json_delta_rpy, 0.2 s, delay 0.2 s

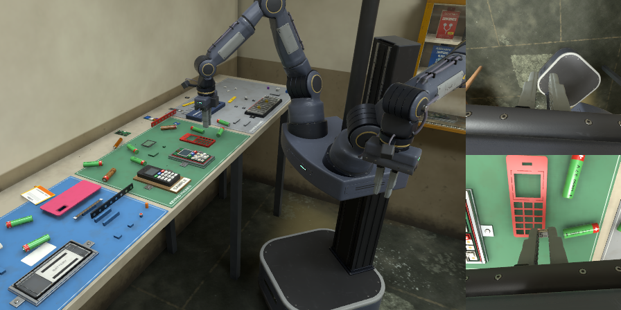R 449 -229 924, -1 -1 -100, -62 -78 1, 13. L 200 473 1024, 0 0 -100, 57 -82 0, 15. Base. Camera 772 1070 1535, -27 -83 -49, -95 31 1

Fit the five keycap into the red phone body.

{"right": {"position": {"x": 23.3, "y": 48.3, "z": -3.5}, "rotation": {"roll": 0.1, "pitch": 0.0, "yaw": -2.6}, "grip": 0.10}, "left": {"position": {"x": 0.2, "y": 0.4, "z": -0.2}}}
